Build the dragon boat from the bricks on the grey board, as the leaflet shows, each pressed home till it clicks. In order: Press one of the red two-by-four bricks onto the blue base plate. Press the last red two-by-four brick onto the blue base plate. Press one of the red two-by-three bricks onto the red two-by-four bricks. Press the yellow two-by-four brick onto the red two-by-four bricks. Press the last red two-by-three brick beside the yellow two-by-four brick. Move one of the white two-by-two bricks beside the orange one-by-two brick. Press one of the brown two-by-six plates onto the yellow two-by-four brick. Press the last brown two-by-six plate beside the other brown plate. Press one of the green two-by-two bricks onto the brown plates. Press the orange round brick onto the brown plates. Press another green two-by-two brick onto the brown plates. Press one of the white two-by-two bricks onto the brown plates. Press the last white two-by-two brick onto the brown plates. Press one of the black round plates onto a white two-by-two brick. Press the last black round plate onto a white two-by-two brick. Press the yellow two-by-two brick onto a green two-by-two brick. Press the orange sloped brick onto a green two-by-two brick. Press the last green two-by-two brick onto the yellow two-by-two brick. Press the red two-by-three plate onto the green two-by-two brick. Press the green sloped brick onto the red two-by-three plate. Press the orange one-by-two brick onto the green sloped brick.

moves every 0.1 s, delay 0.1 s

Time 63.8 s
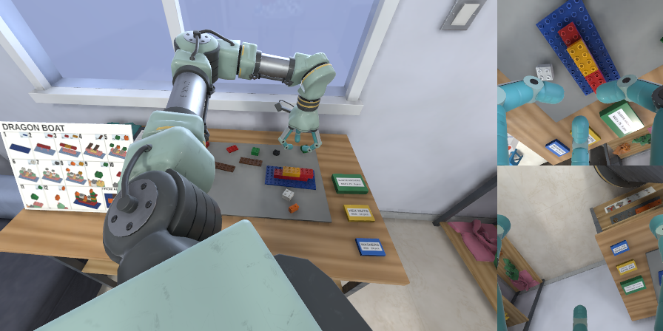C546 R604558243500600500449500586142t500418647i571541647m429541647e615521177 L538609371499600501516499599035t500526633i522487632m478488632e469539363 E559546

B499501499
B492506496
B482515490
B472523484
B470525483
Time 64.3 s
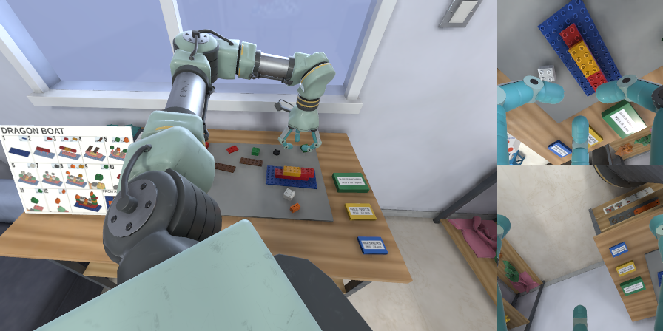C546 R603558242499600500449500586142t500418647i571541647m429541647e612521177 L536609371498600502516499599035t500526633i522487632m478488632e465539363 E559546

B477520487
B489510494
hold
hold
hold
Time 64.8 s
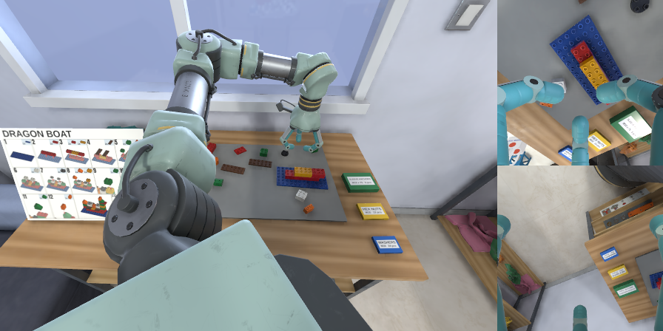C546 R605558242499600500449500586142t500418647i571541647m429541647e615522176 L539609371499600501516499599035t500526633i522487632m478488632e470539363 E559546

hold
hold
hold
hold
hold
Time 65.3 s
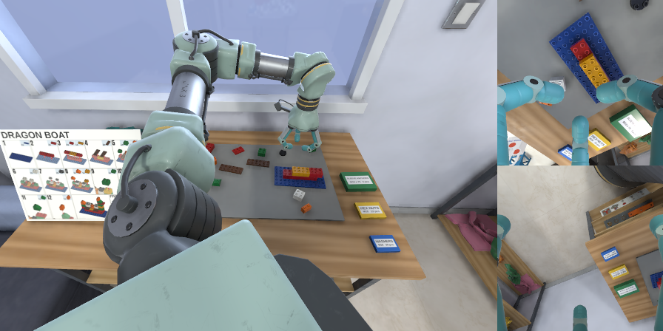C546 R604557243500600500449500586142t500418647i571541647m429541647e616521177 L538609371499600501516499599035t500526633i522487632m478488632e470539363 E559546

hold
hold
hold
L497498499
L490500503500499500500
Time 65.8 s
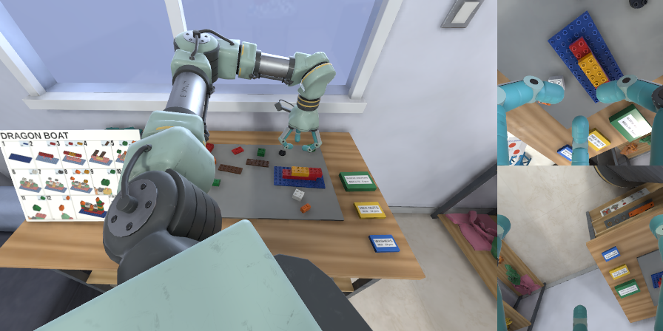C546 R604557243500600500449500586142t500418647i571541647m429541647e615521177 L538609371499600501516499599035t500526633i522487632m478488632e469539363 E559546

L481502509500496500500
L468504516500488500500
L456506522500480499500
L447508526500474499500
R499499498 L441510529500471499500
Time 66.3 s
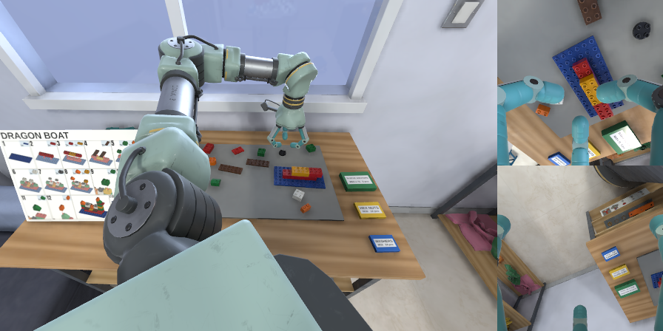C546 R604557243500600500449500586142t500418647i571541647m429541647e615521177 L526611377499600501501499600035t500526633i522487632m478488632e460542362 E559546

L440511530500469500500
L440512531500468500500
L441513530501469500500
L441514530501469500500
L441515530500469500500
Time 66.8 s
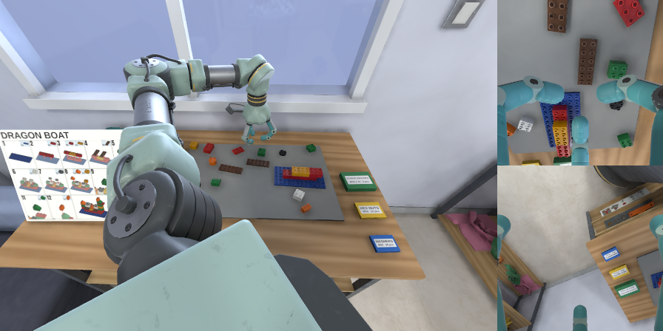C546 R604557242500600500449500586142t500418647i571541647m429541647e615521177 L499617392500600501453499588035t500526633i522487632m478488632e437552357 E559546

L440516530500468500500
L441517530500469500500
L441518529500469500500
L443518529500469500500
L444519528500470500500
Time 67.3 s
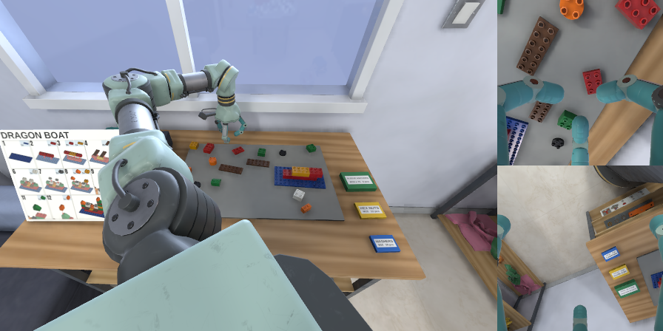C546 R604557242500600500449500586142t500418647i571541647m429541647e615521177 L477625404500600500421501561035t500526633i522487632m478488632e429556352 E559546

L450518525501473500500
L457517521501478501500
L469514515501485501500
L480512509500491500500
L490507504
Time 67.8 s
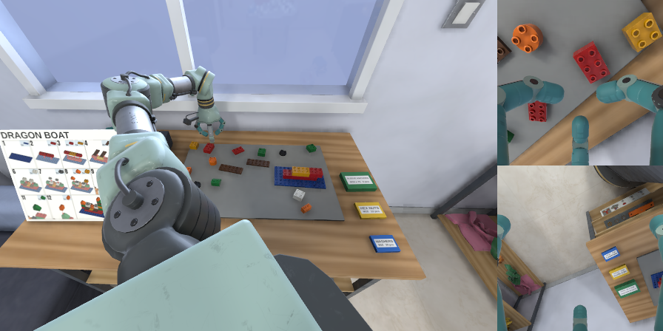C546 R604557242500600500449500586142t500418647i571541647m429541647e615521177 L458633414500600500405500531035t500526633i522487632m478488632e428557351 E559546

L496503501501499500500
L499499499
hold
hold
Lt500502502i494504502m506503502
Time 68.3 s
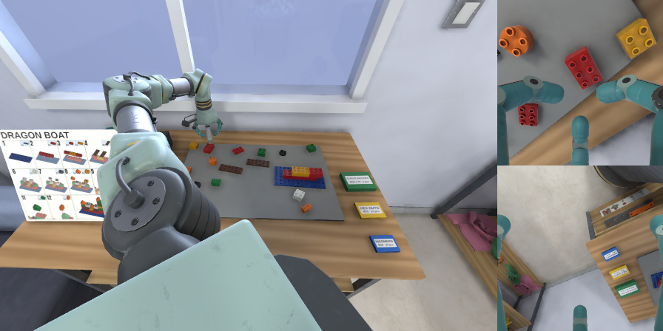C546 R604557242500600500449500586142t500418647i571541647m429541647e615521177 L456634415500600500404500529035t500526633i522487632m478488632e428557352 E559546

hold
Lt500502502i494504502m506503502
Li493504502m506504502
Lt500501501i493503501m506504501
Lt500501501i493504501m507504501
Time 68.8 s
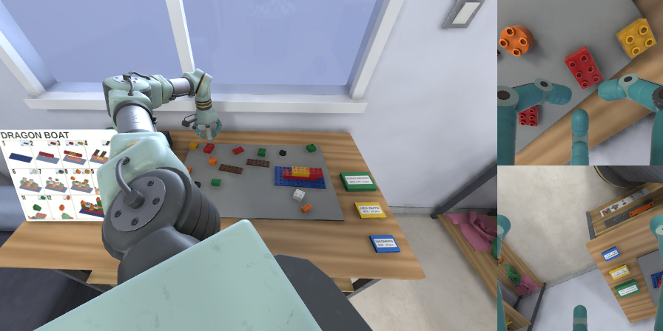C546 R604557242500600500449500586142t500418647i571541647m429541647e615521177 L456634415500600500404500529025t500528635i515492636m485491636e428557352 E559546

Li495503501m506503501
Lt500501501i497502502m503501502
Li500500503m500500503
Lt500501501i502499504m498499504
Lt500500501i503498504m498499504
Lt500500501i503498504m497499504
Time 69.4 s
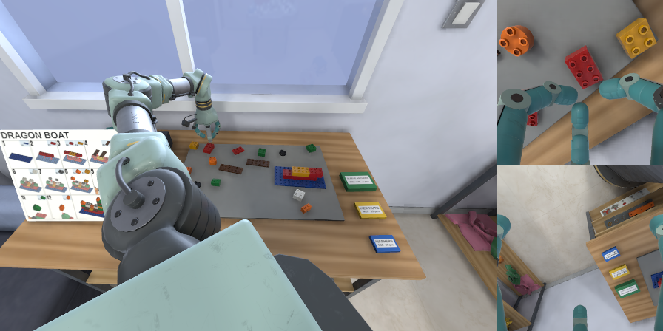C546 R604557242500600500449500586142t500418647i571541647m429541647e615521177 L456634415500600500404500529021t500530637i511494641m489494641e428557352 E559546

Lt500500501i503498504m497498504
L500499499t500501501i503498504m496498504
L501505498t500503503i503498504m496498504
L502512498t500507506i502499502
L503519498500501500500t500509507m499499501
L503522498t500508506
